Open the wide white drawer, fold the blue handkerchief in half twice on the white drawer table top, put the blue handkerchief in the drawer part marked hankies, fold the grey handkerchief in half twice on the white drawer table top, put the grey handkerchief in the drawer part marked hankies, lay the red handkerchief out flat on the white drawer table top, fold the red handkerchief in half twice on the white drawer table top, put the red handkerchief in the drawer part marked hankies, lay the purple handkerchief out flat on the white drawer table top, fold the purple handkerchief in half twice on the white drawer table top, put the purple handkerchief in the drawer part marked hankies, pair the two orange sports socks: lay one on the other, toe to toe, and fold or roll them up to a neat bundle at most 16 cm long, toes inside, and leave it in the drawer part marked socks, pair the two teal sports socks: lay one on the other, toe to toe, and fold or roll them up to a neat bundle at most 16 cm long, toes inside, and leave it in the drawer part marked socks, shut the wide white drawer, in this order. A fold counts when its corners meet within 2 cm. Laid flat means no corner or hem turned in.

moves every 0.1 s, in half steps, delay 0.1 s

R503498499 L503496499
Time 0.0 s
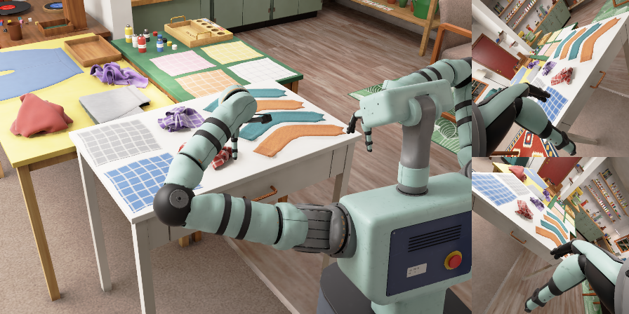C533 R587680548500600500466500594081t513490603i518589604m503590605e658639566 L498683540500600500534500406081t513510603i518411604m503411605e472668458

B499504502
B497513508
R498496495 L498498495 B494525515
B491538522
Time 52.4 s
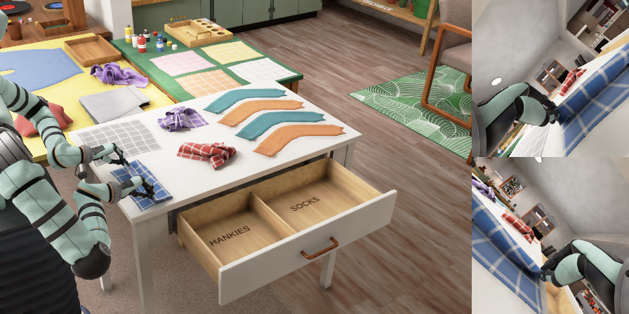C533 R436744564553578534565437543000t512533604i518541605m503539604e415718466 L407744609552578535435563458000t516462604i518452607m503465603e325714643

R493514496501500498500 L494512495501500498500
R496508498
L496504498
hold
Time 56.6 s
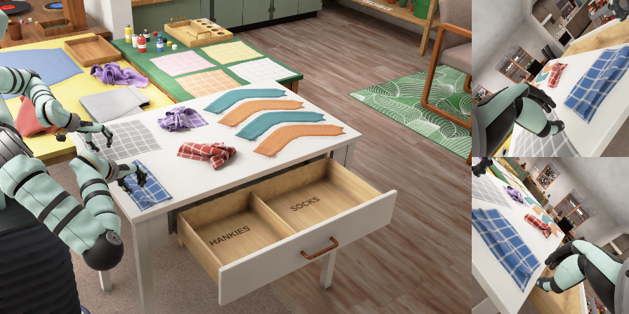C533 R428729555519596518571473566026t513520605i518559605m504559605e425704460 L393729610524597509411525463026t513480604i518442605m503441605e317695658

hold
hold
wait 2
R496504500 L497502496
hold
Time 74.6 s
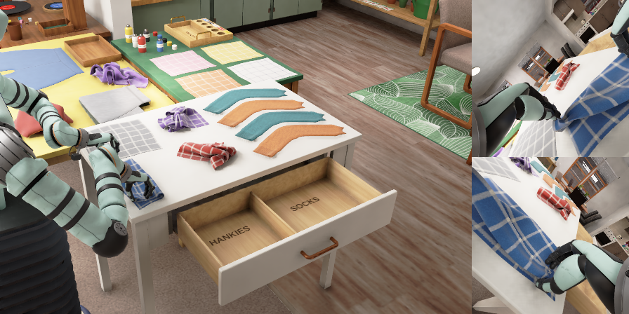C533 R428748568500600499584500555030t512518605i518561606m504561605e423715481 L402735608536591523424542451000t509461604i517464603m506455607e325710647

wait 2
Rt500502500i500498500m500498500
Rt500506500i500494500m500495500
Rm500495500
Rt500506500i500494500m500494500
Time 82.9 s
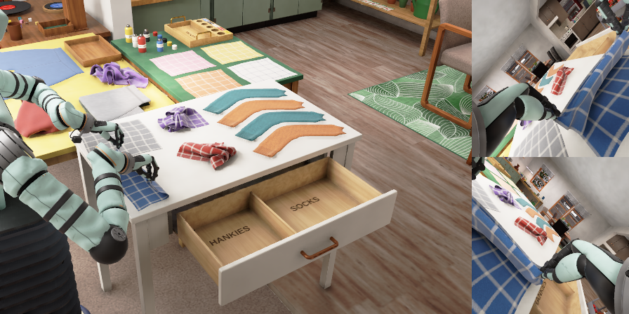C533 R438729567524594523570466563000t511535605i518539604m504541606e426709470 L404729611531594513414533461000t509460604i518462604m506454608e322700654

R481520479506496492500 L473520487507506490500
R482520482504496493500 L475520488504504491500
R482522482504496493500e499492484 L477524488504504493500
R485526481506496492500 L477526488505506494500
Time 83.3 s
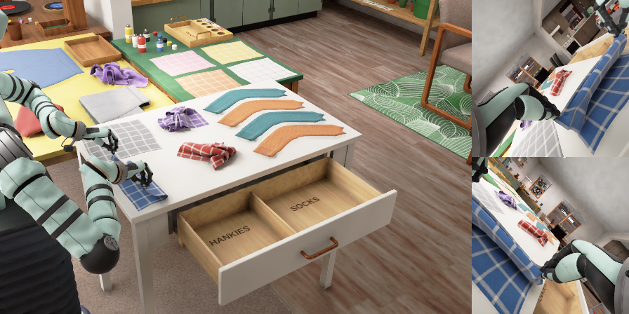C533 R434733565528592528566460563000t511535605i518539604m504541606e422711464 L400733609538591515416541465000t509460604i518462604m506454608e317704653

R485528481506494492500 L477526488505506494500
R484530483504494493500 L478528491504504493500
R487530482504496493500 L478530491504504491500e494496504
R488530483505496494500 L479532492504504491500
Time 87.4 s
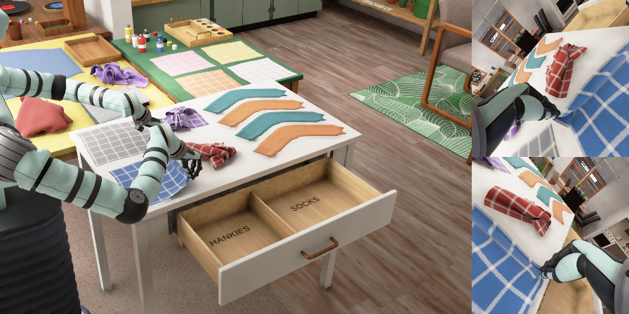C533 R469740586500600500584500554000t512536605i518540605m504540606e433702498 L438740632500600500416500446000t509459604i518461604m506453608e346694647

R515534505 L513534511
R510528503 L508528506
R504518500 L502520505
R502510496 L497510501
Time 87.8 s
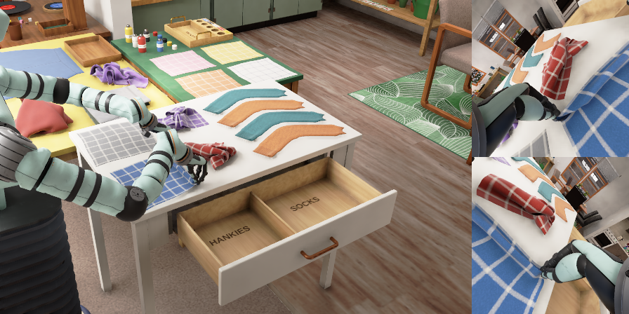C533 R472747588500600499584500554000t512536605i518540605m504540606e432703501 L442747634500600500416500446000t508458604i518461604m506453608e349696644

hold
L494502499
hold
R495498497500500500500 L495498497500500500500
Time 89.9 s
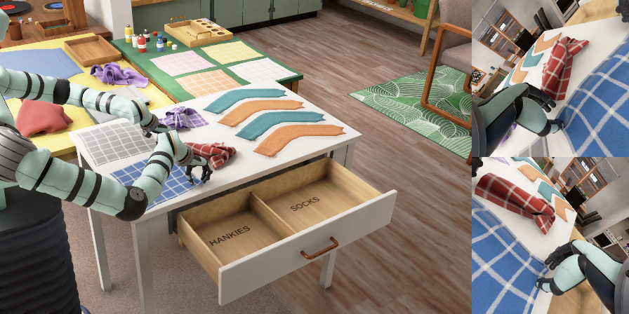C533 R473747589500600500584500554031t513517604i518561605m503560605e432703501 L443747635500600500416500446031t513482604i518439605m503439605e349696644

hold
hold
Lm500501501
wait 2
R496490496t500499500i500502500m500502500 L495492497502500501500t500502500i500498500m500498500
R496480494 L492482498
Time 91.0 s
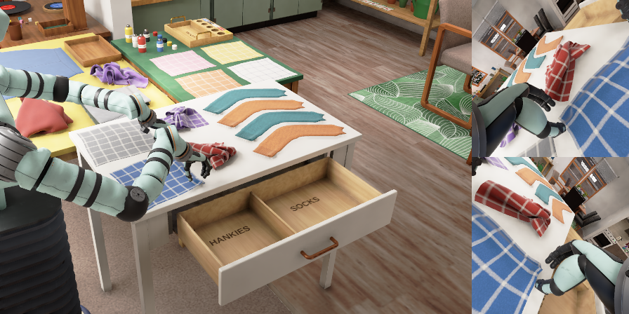C533 R472741587500600500584500554033t513517604i518562605m503562605e433702500 L441741634500600501416500446034t513484605i518437606m503437605e348695646

R478496482 L476496481
R470498480 L472498475
R462496477 L468498471
R458498472 L463498466
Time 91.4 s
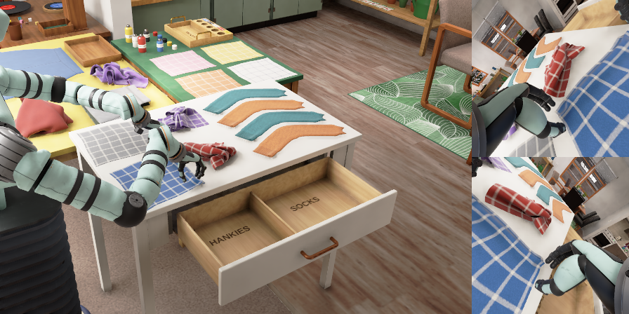C533 R467740584501600500584500555034t513516604i518562605m503562605e433703496 L436740630500600501416501446034t513484605i518437606m503437605e346696647

R455498469 L459498462
R453500470 L458500459
R459500475 L464500464e504502496
R470500480 L472502475
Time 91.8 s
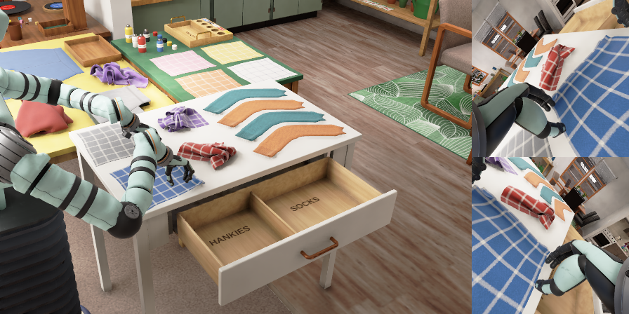C533 R457740577501600500584499554034t513516604i518562605m503562605e430707488 L427740621501600501416501446034t513484605i518437606m503437605e342698647

R483502489 L484502487
R493502496
hold
hold
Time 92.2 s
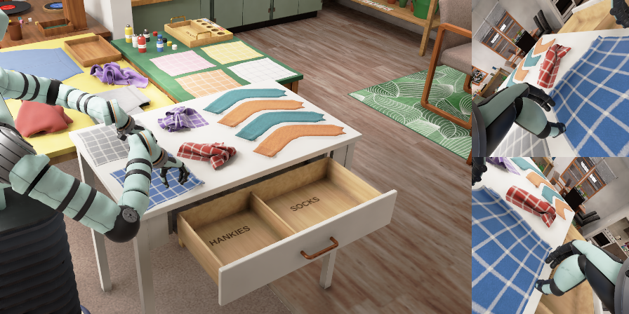C533 R455740576500600500584500554034t513516604i518562605m503562605e430708487 L426740620500600501416500446034t513484605i518437606m503437605e341699647

R496504500 L496504496
R495508502500498500500 L496508496500498500500
R494514504 L493514496
R494518504500496500500 L493518496500496500500
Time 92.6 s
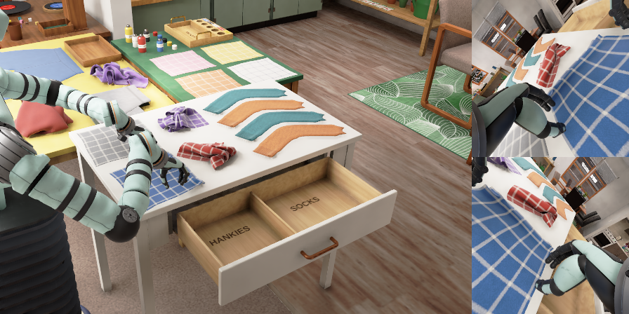C533 R455742576500600500583500555034t513516604i518562605m503562605e429709488 L425742619500600501417500445034t513484605i518437606m503437605e341700647

R494520504 L494520495500496500500
R494520504500496500500 L494520495499496502500
R493520505500496500500 L494520495499496502500
R494518504500496500500 L494518495500496500500
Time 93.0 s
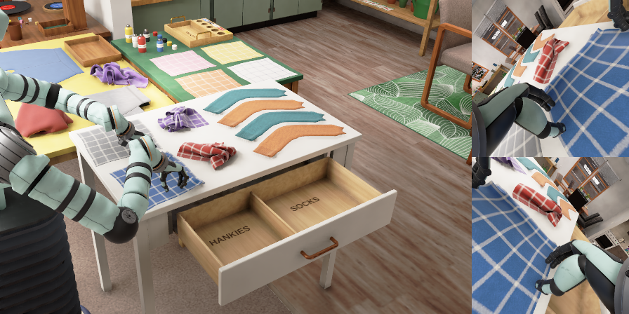C533 R454746578500600500582500558034t513516604i518562605m503562605e429710488 L425746619499600500418499443034t513484605i518437606m503437605e341702646

R495514502 L493514496
R495510502500498500500 L495510497500498500500
L495506497
hold
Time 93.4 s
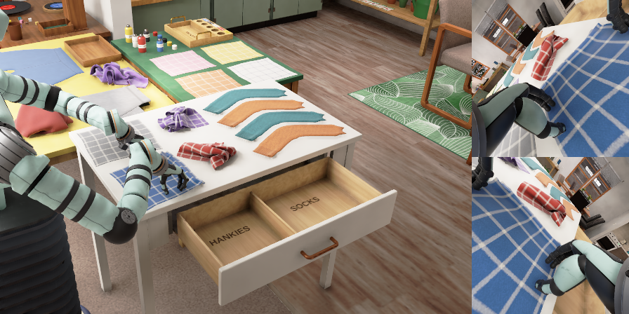C533 R454749578500600500581500559034t513516604i518562605m503562605e428710488 L424749619499600500419499441034t513484605i518437606m503437605e340704645

hold
R496500498
hold
R496502498 L497502496
R496504498 L497504496
L496506498
hold
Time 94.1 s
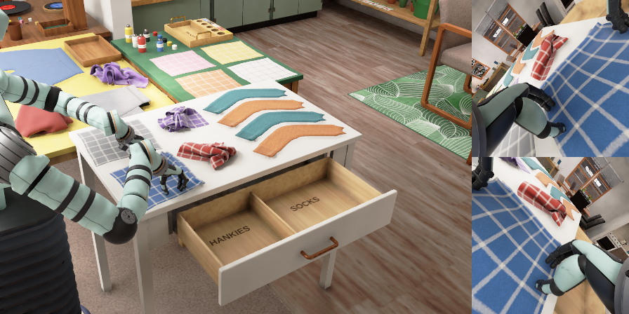C533 R454749578500600500581500559034t513516604i518562605m503562605e428711488 L424749618500600500419500441034t513484605i518437606m503437605e340704645

R496504498
hold
L496506498m501500500
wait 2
Rt500505500i500495500m500496500 Lt500495500i500505500m500505500
R496506498
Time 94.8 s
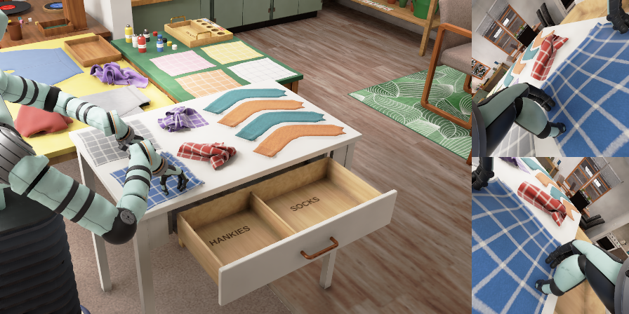C533 R454749578500600500581500559034t513516604i518563605m503563605e428711488 L424749619500600500419500441034t513484605i518437605m504438605e340704645

Ri500495500m500496500 Lt500495500i500506500
R496504498t500504500i500495500m500496500 Lt500495500i500506500m500505500
Ri500495500m500496500 Lt500495500i500506500m500505500
Rt500504500i500495500m500496500 Lt500495500i500506500m500505500
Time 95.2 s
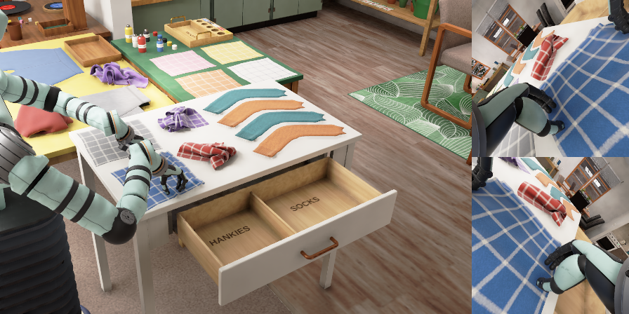C533 R454749578500600500581500559025t513521604i518558605m503558605e428711488 L424749619500600500419500441024t513479605i518442606m504443605e340704645

R496506498t500504500i500494500m500496500 Lt500495500i500506500m500505500
Rt500504500i500494500m500496500 Lt500495500i500507500m500505500
Rt500504500i500494500m500496500 Lt500495500i500507500m500505500
Rt500504500i500494500m500495500 Lt500495500i500507499m500505500
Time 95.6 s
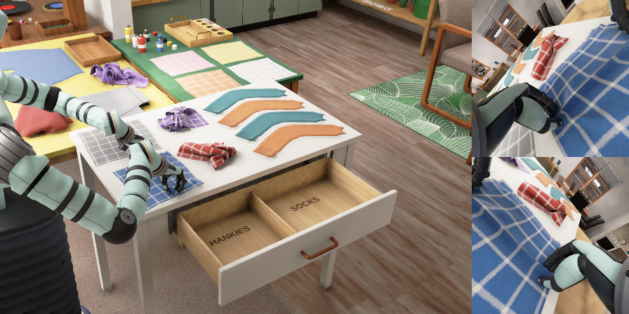C533 R454749579500600500581500559015t513525604i518552606m503553605e428711488 L425749619500600500419500441013t513474605i518448606m504449605e340704645

R496504498t500504500i500494500m500495500 Lt500495500i500508499m500505500
Rt500504500i500494500m500495500 Lt500494500i500507499m500505500
R496506498t500504500i500493499m500495500 L496504498t500494500i500506499m500505500
Rt500504500i500493498m500495500 L496506498i500506499m500505500
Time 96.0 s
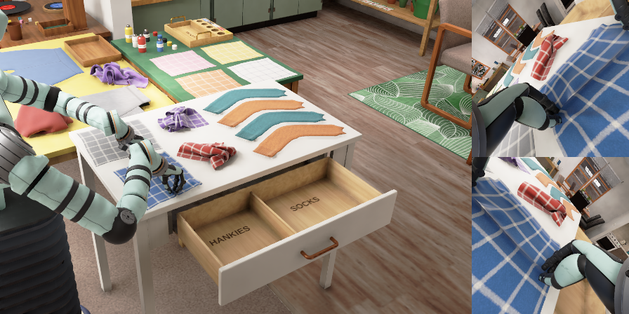C533 R454749579500600500581500559004t513529604i518545606m503547605e428711488 L424749618500600500419500441002t513470605i518456606m504455605e340704645

Rt500505500m500495500 Lt500498499m500506500
Rt500505500m500495500 Lt501489497i499505498m500503499
Rt500501500m500494500 Lt502476491i498511495m500506496
Rt501514495i498491496m501495497 Lt504466484i497516491m500509494
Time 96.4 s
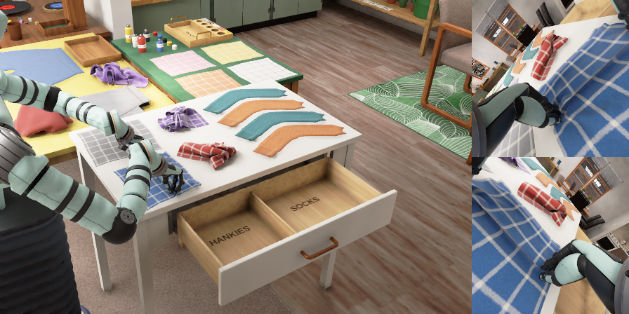C533 R453749579500600500581500559000t513531605i519542606m503542606e428711488 L424749618499600500419500441000t512468605i518462604m504461606e340704644

R497506496t503526488i497483492m501492495 Lt506465481i497518489m501510494
Rt505535481i496478488m501490493 Li497518489
L496506498t506471483
Ri497478488
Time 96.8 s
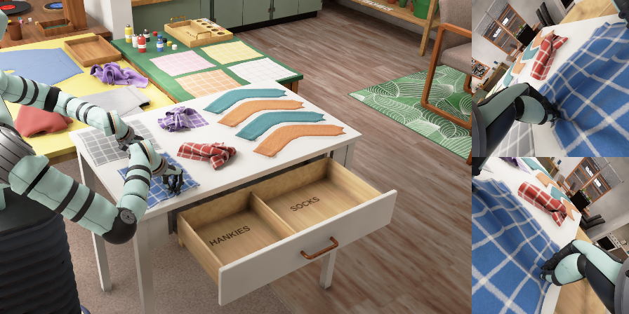C533 R453749579500600500581500559000t513533605i518541605m503540605e428711488 L424749618499600500419499441000t511460603i518463604m503461604e340704644

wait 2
L496506498
hold
R498506499
L496508498
hold
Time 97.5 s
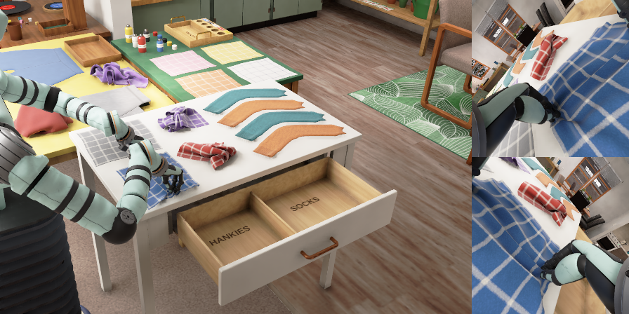C533 R453749579500600500581500559000t513534604i518542605m504541605e428711488 L424749618500600500419500441000t511458603i518464603m503461604e340704644

hold
L496506498
hold
Lt506473484
L496508498
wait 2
R497496496 L496498498
R497484496 L496486500
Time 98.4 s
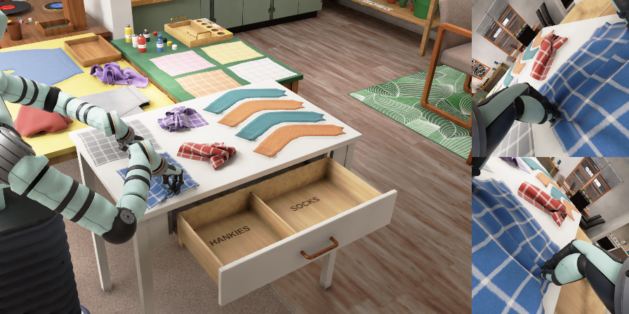C533 R453749579500600500581500559000t513534604i518542605m504541605e428711489 L424749618499600500419500441000t511458603i518464603m503461604e340704644

R498472499 L496472498i497517490
R496462500 L496462498
R496460500 L496458498
R497462501 L496460498
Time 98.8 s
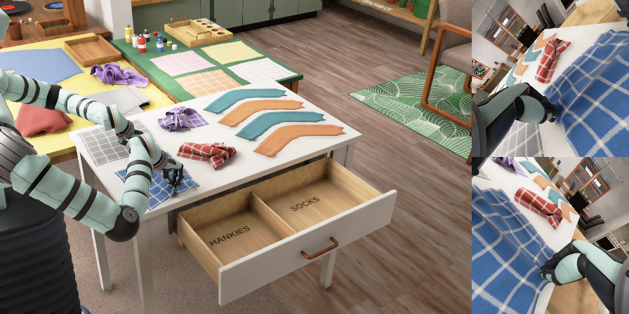C533 R454741579500600500581500559000t513534604i518542605m504541605e429708489 L425742619500600500419500441000t511457603i518463604m503461604e341701646

R500464500499502502500 L499464502500502500500
R504464502 L504464504t502506502i500496502m501497501
R504464504500504500500 L509464504500502500500
R506464505 L511464505500504500500
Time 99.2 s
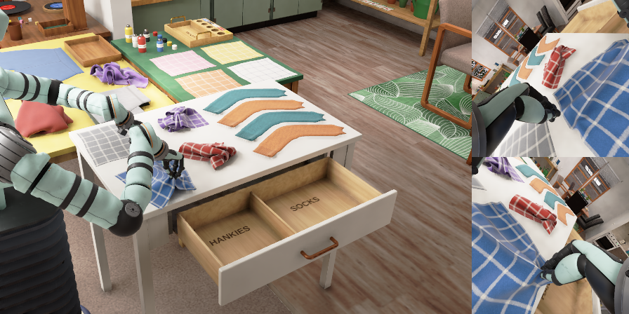C533 R455734579500600499581501558000t513534604i518542605m504541605e431706490 L426734620500600500419500442000t511459603i518460605m503460605e342699647

R508466506500502500500 L513464509t501496498i500504499m500501500
R512466508500504500500 L517466511500504500500t501498498i500502499m499500500
R513466509500504500500 L521468512t500503500i501499501m499499501
R514468512500504500500 L520468514500502500500
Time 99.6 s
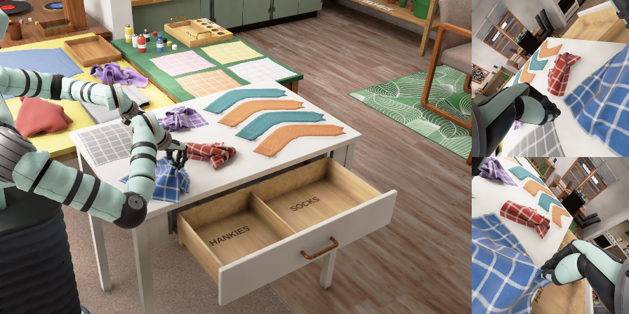C533 R458727581500600500583501556000t513534604i518542605m504541605e433703494 L430727622500600500417500444000t511459603i519460605m503460605e345694648

R511474510 L515474510500502500500t499502500i501499501
R507482504 L511484505t499501499m500499500
L504492502501502498500t499503500i501498501m500498501
R496498498 Li501498501
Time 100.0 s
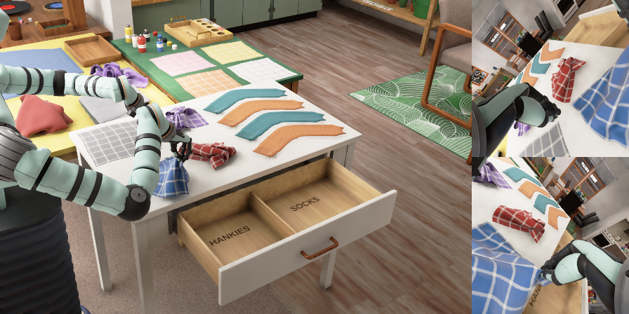C533 R461722583499600500584501555000t513534604i518542605m504541605e435699497 L434722625499600500416499445000t511460602i520460605m503460605e348690648

Lt499501500i501498501
Lt498501500m499498501
hold
hold
Lt498502500
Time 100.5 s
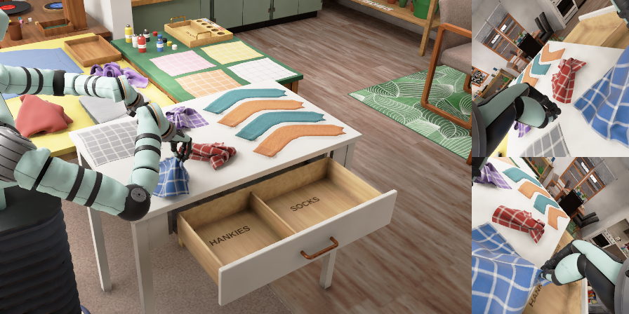C533 R461722583500600500584501555000t513534604i518542605m504541605e435699497 L434722625500600500416500446000t511460602i520459605m502460605e347690648

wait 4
Lt498502500i501497501
Lt498513503i501485503m500502496
Lt496527504i500469503m501508482
Lt496541503i496461499m502506468
Lt496539499i495467497m501500465
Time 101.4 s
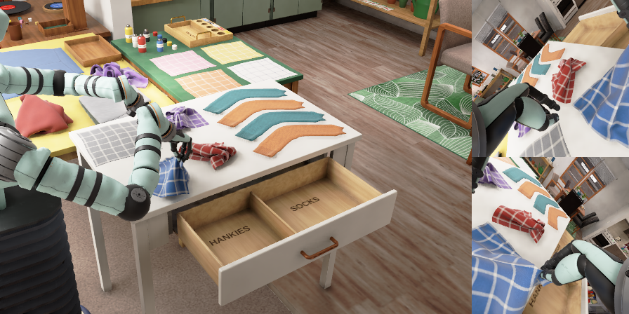C533 R461722583500600500584501555000t513534604i518542605m504541605e435699497 L434722625500600500416500446004t511470604i522445608m503463599e347690648

Lt502528496i496480495m500496479
Lt503515497i496490497m500497492
Li497495498m500499497
Lt502502500
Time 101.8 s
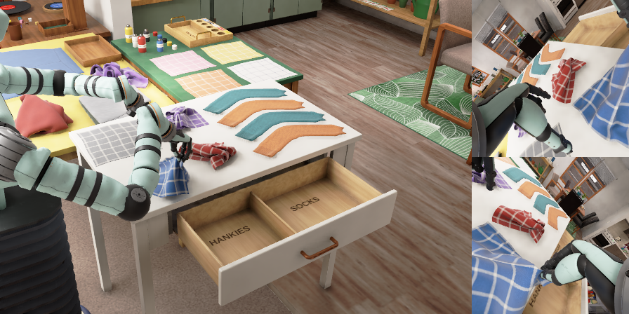C533 R461722583500600500584501555000t513534604i518542605m504541605e435699497 L434722625500600500416500446059t509509603i516412604m504464565e347690648

Li498500500
L495500493500498500500t501489501i499511502m501500499
L493504487500496500500t501483501i499517502
L491510482500494500500t501484501
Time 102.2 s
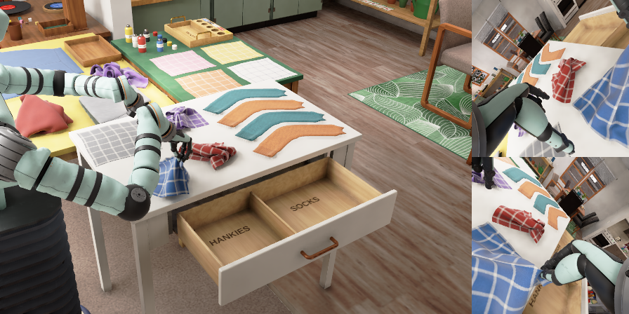C533 R461722583500600500584501555000t513534604i518542605m504541605e435699497 L433722624500600500417500445053t511506604i514417605m505463563e347691648

L489514477500492500500t501486501i499511500e516504486
L488516474500492500500t501488501i500511500
L488518474500490500500t501500500i499500500
L487518476499490502500t500497500i500504500m500500499
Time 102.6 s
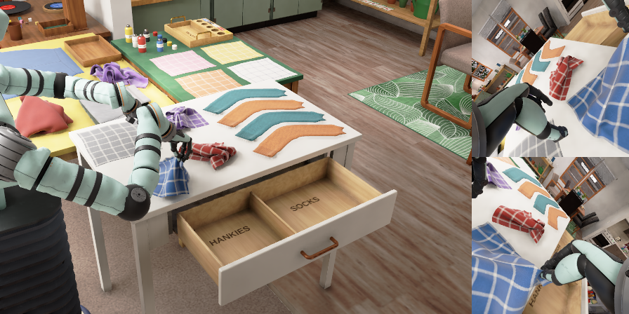C533 R461722583500600500584501555000t513534604i518542605m504541605e435699497 L432726620500600500420500440028t513489605i513433606m505463563e349692647

L487518476499492502500t500502500
L488518479500490500500t500497500
L490518479500490500500t500496500i500504500
L492518480500490500500
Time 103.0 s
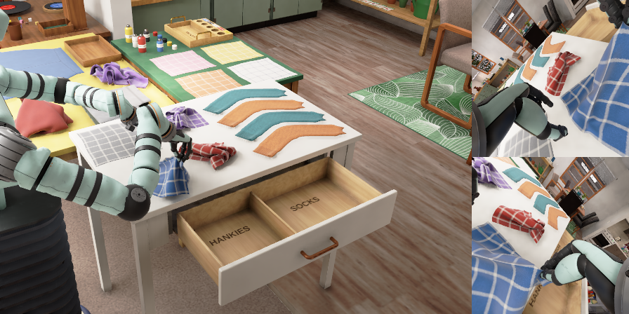C533 R461722583500600500584501555000t513534604i518542605m504541605e435699497 L430730615500600500425500434027t513489605i513435606m505463562e350695644

L491518482500490500500t500499500
L493518483500490500500t500493499i500508499m500500499
L494518486500492500500t500498500i500501500m500500501
L493520487500492500500i500499500m500500501
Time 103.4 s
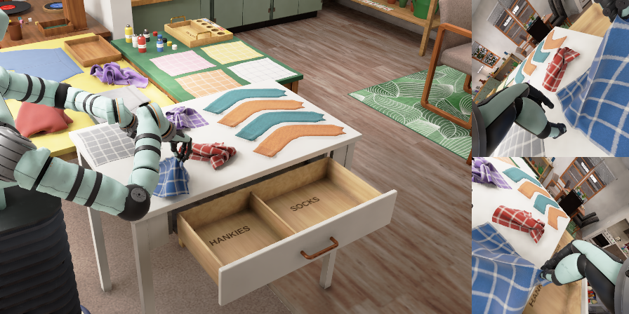C533 R461722583500600500584501555000t513534604i518542605m504541605e435699497 L430734612500600500430500429019t513484604i513440605m505464562e351698640

L494520490500490500500
L496518491500492500500
L497518492500494500500
L497520492500496500500
